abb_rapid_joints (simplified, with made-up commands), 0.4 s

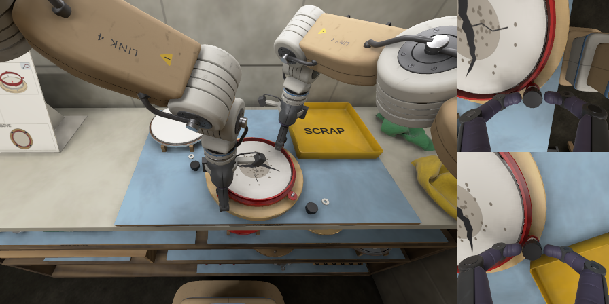R joints 104 -6 -124 36 -78 35 156, 521 -160 65, 0 0 -100, 92 -40 0, 30, tips 0 -24 130, 0 23 130. L joints 126 -13 -124 95 -45 28 -154, 345 15 65, 0 0 -100, -99 -11 0, 31, tips 0 24 130, 0 -24 131. Torso joints 423. Base. Head 0 49. Camera 108 -1 489, 66 0 -75, 0 -100 0
T_ROB_R: MoveAbsJ [104.2,-6.1,-123.7,36.0,-77.8,34.7,156.1], v10, fine, tool0;
T_ROB_R: g_MoveTo 30.3;
T_ROB_R: Set_thumb [0.0,-23.9,129.9];
T_ROB_R: Set_index [0.0,23.0,130.3];
T_ROB_L: MoveAbsJ [125.5,-13.4,-123.9,95.4,-45.5,27.9,-153.7], v10, fine, tool0;
T_ROB_L: g_MoveTo 31.0;
T_ROB_L: Set_thumb [0.0,23.9,130.0];
T_ROB_L: Set_index [0.0,-23.8,131.1];
Set_torso [422.9];
Set_base [0.0,0.0,0.0];
Set_head [0.1,48.7];

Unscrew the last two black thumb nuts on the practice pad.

T_ROB_R: MoveAbsJ [104.5,-5.5,-123.5,37.0,-77.7,34.5,154.9], v10, fine, tool0;
T_ROB_R: g_MoveTo 19.6;
T_ROB_R: Set_thumb [0.0,-18.9,129.9];
T_ROB_R: Set_index [0.0,17.0,130.3];
T_ROB_L: MoveAbsJ [125.5,-13.3,-123.7,95.1,-45.9,28.0,-152.4], v10, fine, tool0;
T_ROB_L: g_MoveTo 20.3;
T_ROB_L: Set_thumb [0.0,18.9,130.0];
T_ROB_L: Set_index [0.0,-17.8,130.1];
Set_base [0.0,0.2,0.0];
Set_head [0.2,48.8];
